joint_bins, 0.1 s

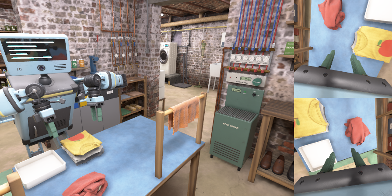R joints 127 32 -74 104 89 -98 -19, 519 -113 1070, 26 10 -96, 96 0 26, 50. L joints 136 33 -85 103 96 -90 -20, 522 111 1071, 26 -11 -96, -97 0 -26, 50. Torso joints 385. Base. Camera 1302 -313 1478, -65 69 -32, 72 69 1

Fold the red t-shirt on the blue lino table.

128 128 128 128 128 128 128 117 128 128 128 127 128 128 128 117 128 132 126 128
